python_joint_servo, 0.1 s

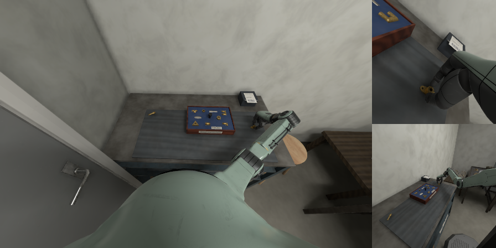R joints 52 47 55 31 -77 -52, 616 -508 840, 4 0 -100, 100 -1 4, 9, tips 19 35 149, 21 74 151, 8 52 90, -13 49 79. Torso joints 572. Base. Camera 105 -3 1544, 60 -2 -80, -3 -100 0
arm.servo_j([0.916, 0.814, 0.952, 0.536, -1.337, -0.916])
arm.gripper.move(0.009)
arm.move_thumb(0.019, 0.035, 0.149)
arm.move_index(0.021, 0.074, 0.151)
arm.move_middle(0.008, 0.052, 0.090)
arm.move_ring(-0.013, 0.049, 0.079)
torso.move(0.572)
base.move(0.000, 0.000, 0.000)

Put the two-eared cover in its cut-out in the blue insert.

arm.servo_j([0.916, 0.812, 0.939, 0.538, -1.323, -0.923])
arm.gripper.move(0.003)
arm.move_thumb(0.020, 0.038, 0.149)
arm.move_index(0.022, 0.069, 0.151)
base.move(0.000, 0.000, 0.001)
